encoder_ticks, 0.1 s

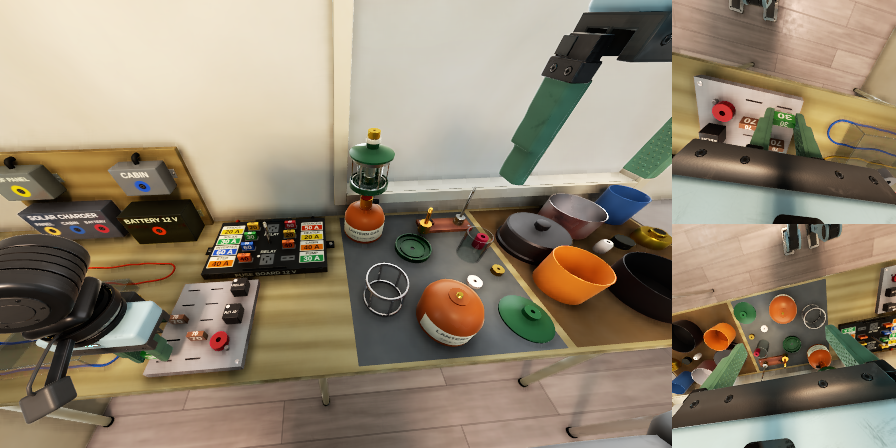R joints 8 135 60 110 -41 97 -124, 365 -231 363, 0 0 -100, 0 100 0, 110. L joints 121 69 -94 138 88 -87 68, 358 278 57, 0 0 -100, 1 100 0, 28. Torso joints 367. Base. Camera 211 -7 454, 73 -6 -68, -8 -100 0
2143,3584,2727,3304,1583,3157,633,110,3422,2837,979,3616,3046,1053,2822,28,367,0,0,2048

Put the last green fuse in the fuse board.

2144,3585,2728,3300,1583,3159,632,110,3487,2777,989,3573,3115,1025,2838,0,366,0,0,2048
